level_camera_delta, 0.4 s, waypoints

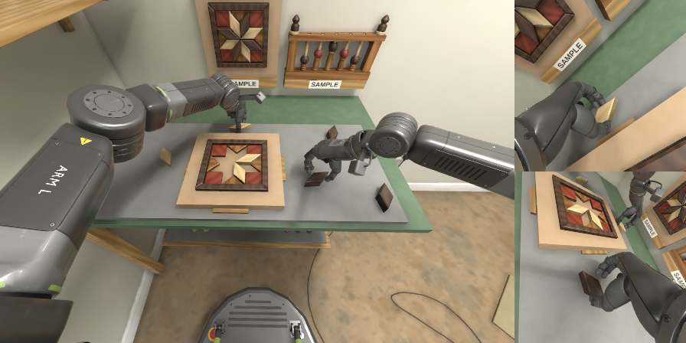R 183 455 355, 0 100 0, -75 0 66, 42, tips 15 18 124, 24 75 126, 6 76 126, -10 40 66, -21 39 59. L -66 476 610, 0 100 -1, -12 -1 -99, 33, tips 15 -22 125, 24 -70 125, 7 -70 126, -10 -40 66, -22 -39 60. Base. Head 1 47. Camera 517, 0 78 62, 100 0 0

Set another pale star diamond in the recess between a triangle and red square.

R500500500500500500501t500500500i500500500m500500500r500500500l500500500 L499460493501500500483t500490499i500502500m500505499r500500495l501500496 B499500500
